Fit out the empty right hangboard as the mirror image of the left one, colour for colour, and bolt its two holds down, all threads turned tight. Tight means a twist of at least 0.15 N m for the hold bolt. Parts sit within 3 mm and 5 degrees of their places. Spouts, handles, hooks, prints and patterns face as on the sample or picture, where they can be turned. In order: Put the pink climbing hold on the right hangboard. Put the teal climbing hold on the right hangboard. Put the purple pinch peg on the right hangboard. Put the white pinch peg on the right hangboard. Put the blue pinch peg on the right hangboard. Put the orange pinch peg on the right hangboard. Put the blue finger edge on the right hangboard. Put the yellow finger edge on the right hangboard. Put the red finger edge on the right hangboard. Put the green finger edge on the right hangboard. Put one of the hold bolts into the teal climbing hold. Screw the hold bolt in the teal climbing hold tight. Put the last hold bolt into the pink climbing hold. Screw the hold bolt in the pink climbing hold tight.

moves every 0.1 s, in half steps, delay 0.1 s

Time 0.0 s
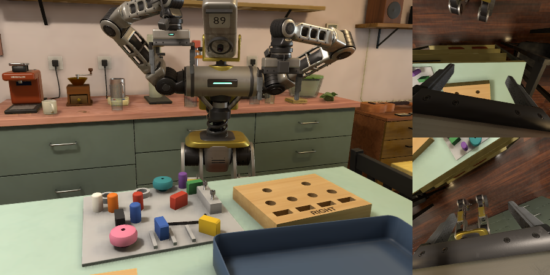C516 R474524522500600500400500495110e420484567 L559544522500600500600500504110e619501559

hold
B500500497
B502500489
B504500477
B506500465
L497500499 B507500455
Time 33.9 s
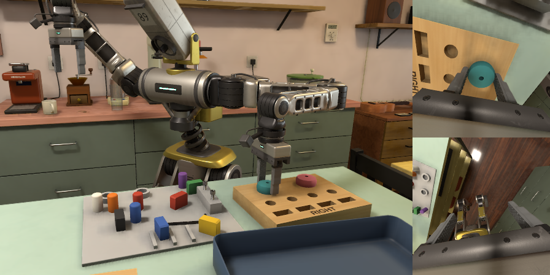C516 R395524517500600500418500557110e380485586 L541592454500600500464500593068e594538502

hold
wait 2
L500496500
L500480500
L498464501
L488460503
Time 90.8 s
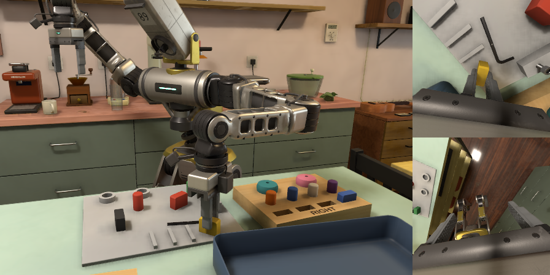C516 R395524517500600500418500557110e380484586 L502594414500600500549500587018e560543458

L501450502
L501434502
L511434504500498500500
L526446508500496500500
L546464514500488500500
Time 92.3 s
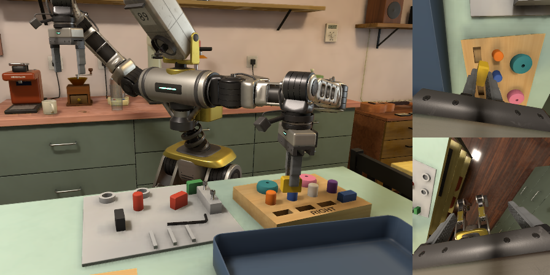C516 R395524518500600500418500557110e380484586 L551577429500600500490500599018e588536487

L592502528502464499500
L580510525502472499500
L559524519500482500500
L535534510
L517538503499496498500
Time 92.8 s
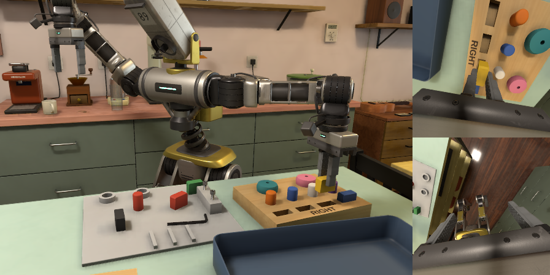C516 R395524518500600500418500557110e380484586 L573581435499600500465500594018e595535504

L504532500
L500516500500500500500
hold
hold
L500498500
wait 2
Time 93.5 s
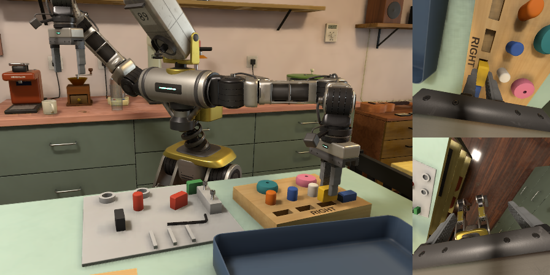C516 R395524517500600500418500557110e380484586 L573585435500600500464500593018e595535504

L500498500
hold
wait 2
L498508501
L498516501
L500516500
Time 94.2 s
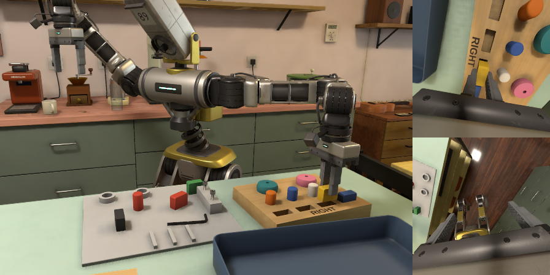C516 R395524517500600500418500557110e380484586 L573586435500600500464500593018e595535504

L500512500e501506502
L500514500e501506502
L500518500e500502500
L500522500e501502502
L500526500
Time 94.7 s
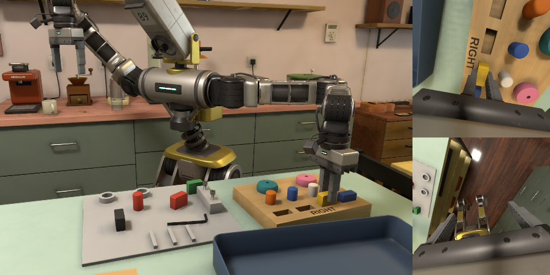C516 R395524518500600500418500557110e380484586 L573591435500600500464500593018e595536504

L500522500
L500522500
L500524500
hold
L500518500
L500510500
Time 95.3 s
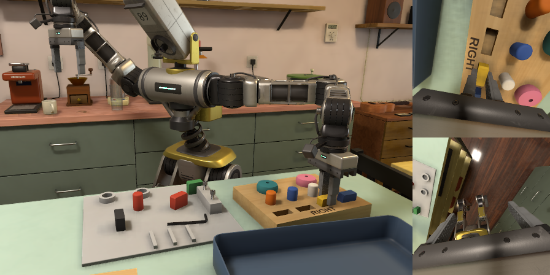C516 R394524518500600500418500557110e380484586 L573592435500600500464501593018e595536504

L500506500
L500500500
hold
hold
hold
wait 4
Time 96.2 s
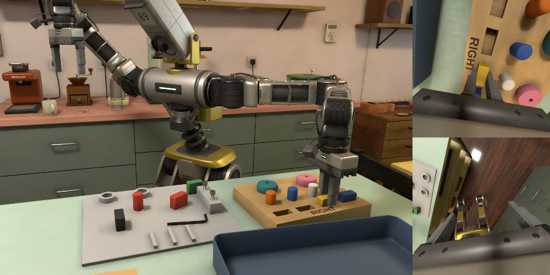C516 R395524517500600500418500557110e380484586 L573592435500600500464500593018e595536504

L500502500500500500514
hold
hold
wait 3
L500490500
L500472500
